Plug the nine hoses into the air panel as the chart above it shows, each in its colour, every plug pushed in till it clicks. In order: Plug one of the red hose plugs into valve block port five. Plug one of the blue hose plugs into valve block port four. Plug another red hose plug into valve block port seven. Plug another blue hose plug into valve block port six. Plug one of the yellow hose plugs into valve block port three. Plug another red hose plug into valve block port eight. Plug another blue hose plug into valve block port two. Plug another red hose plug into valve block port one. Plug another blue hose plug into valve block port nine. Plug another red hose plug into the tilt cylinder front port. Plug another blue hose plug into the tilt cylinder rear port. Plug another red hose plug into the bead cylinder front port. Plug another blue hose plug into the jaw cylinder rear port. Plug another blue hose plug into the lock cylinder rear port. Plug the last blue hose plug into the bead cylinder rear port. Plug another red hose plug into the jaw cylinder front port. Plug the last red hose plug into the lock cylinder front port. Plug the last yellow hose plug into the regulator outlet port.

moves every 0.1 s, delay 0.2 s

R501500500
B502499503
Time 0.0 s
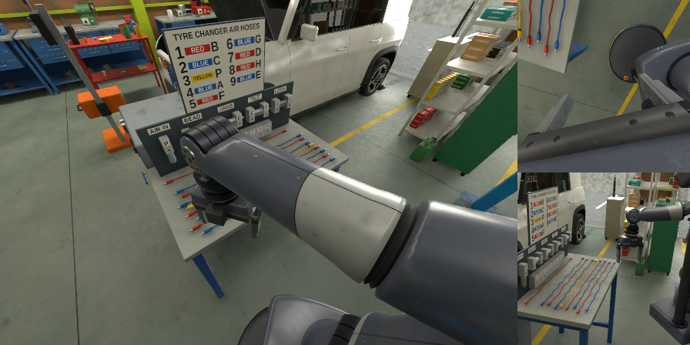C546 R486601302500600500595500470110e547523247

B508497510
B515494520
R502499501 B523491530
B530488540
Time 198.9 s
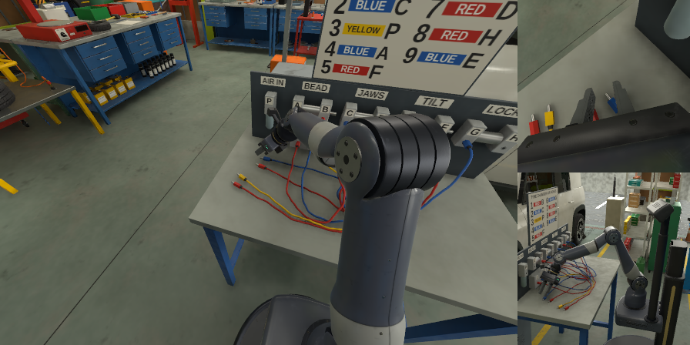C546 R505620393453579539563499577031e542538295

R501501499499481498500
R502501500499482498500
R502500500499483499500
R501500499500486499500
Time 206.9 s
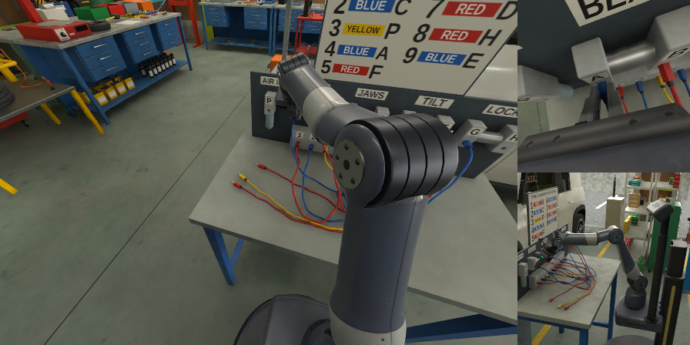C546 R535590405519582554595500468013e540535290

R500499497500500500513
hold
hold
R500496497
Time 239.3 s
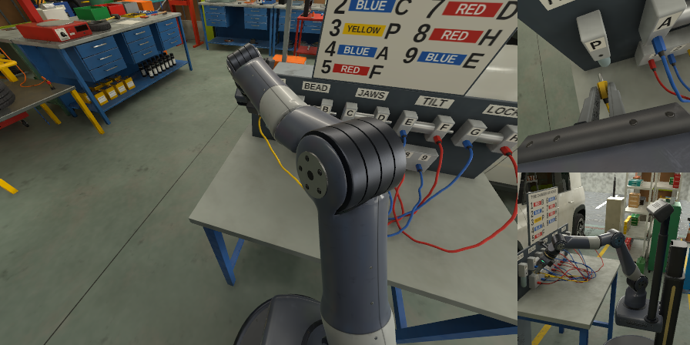C546 R506586402517582554595500470015e529538291

R502505505
R501501501
hold
hold
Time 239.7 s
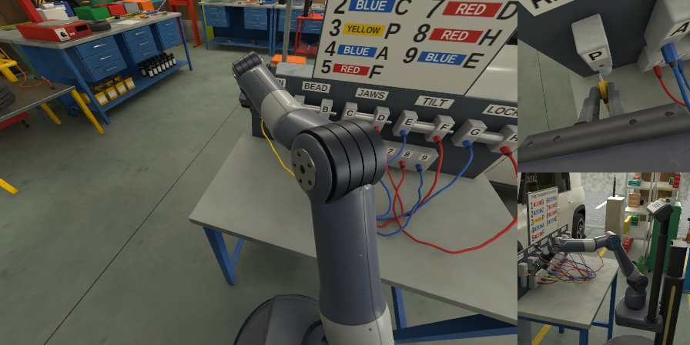C546 R507590407518582554595500469015e528541296

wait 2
R504498500
R507497501500501500500
R507498503
R504499505
R503499506
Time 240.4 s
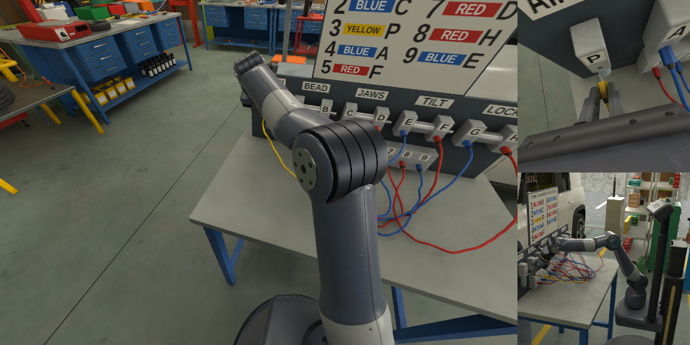C546 R509589407518582554595500469015e528541297

R503499507
R504499508
R504499509
R504499509
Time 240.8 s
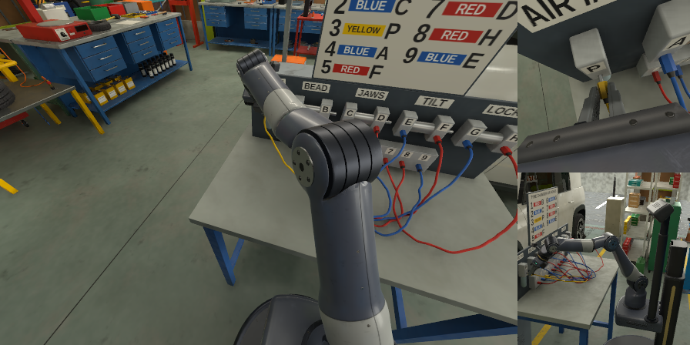C546 R510589410518582554595500468015e528543299

R504499510
hold
hold
R501499501
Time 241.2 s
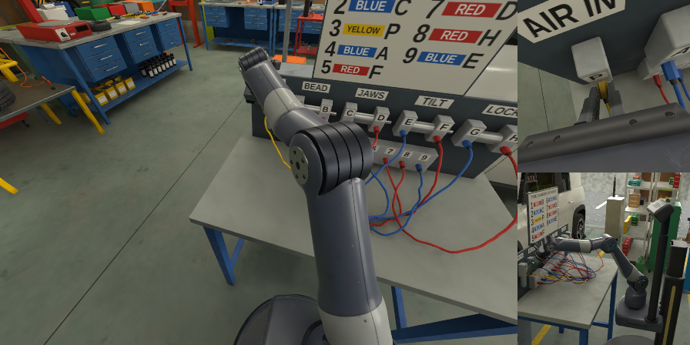C546 R511589413518583553595499468015e528546303

R500499498
R500499497
hold
hold
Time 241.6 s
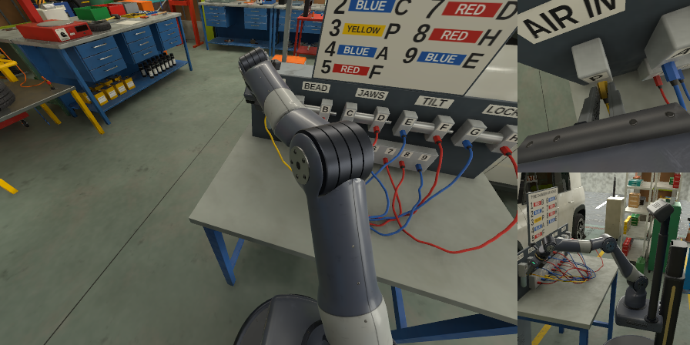C546 R511589413518583553595500468015e528545302

R501499497500500500515
R501499497500500500511
hold
R500499499
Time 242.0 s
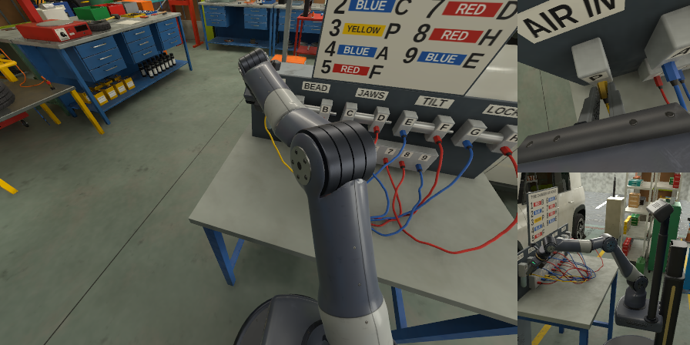C546 R511589413518582554595500469016e528545301

R500496497
R499491493
R496482485
R493474476
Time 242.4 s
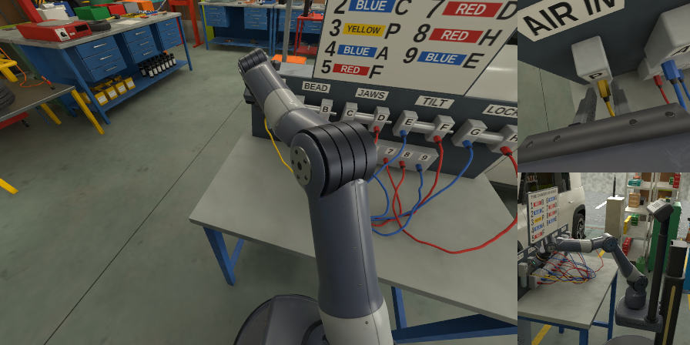C546 R511589412518582554595500468026e528544301

R491469468500500500523
R490470463
R488475459
R487479456500500500500
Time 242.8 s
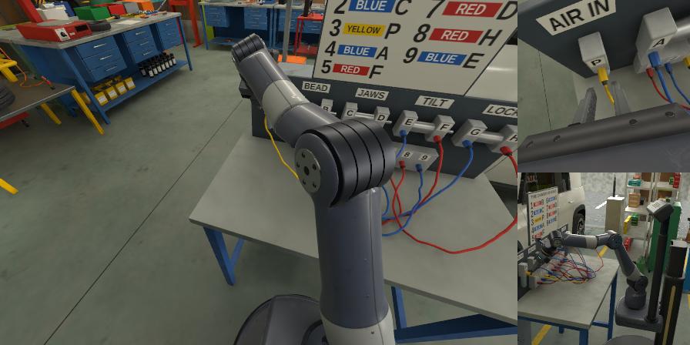C546 R508579403518582554595500468031e529539293

R487484457
R489486461
R491489469500499500500
R495493480
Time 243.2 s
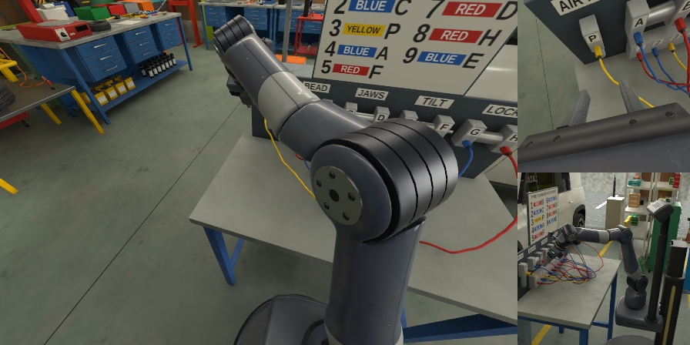C546 R502570385518582555595500469049e531531279

R498497489
hold
R501499499
hold
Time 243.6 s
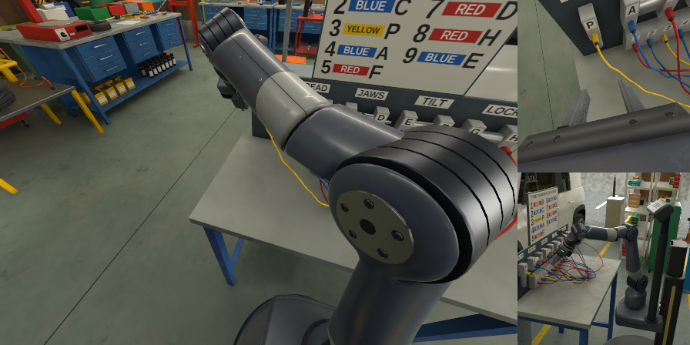C546 R499567375518582555595500470049e532529272

hold
hold
hold
hold
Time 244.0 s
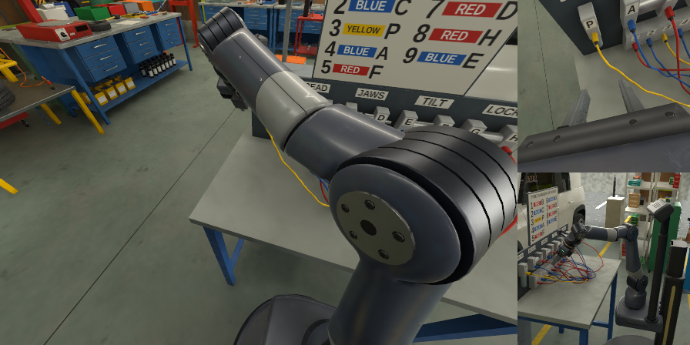C546 R499567375518582555595500470049e532529271

hold
hold
hold
hold
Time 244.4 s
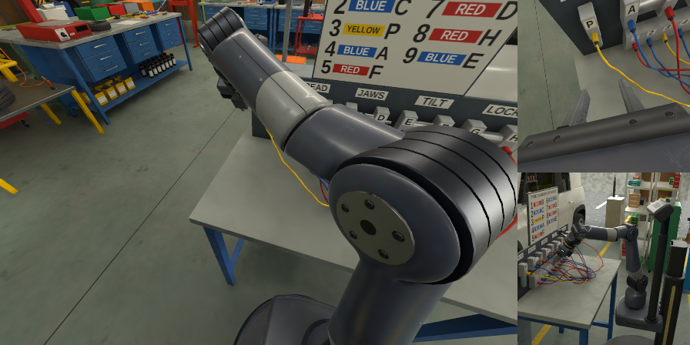C546 R499567375518582555595500470049e532529272

done
